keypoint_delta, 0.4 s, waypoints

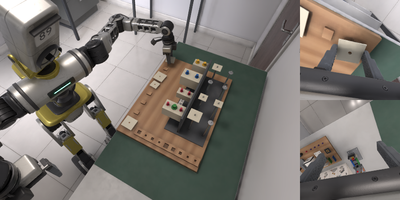R -279 507 66, 0 100 0, 67 0 74, 110. L 125 813 844, 17 98 -5, 26 0 96, 52. Base. Camera 877, 0 83 55, 100 0 0

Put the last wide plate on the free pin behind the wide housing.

R500500500 L509390416502500493499500506 B500500500
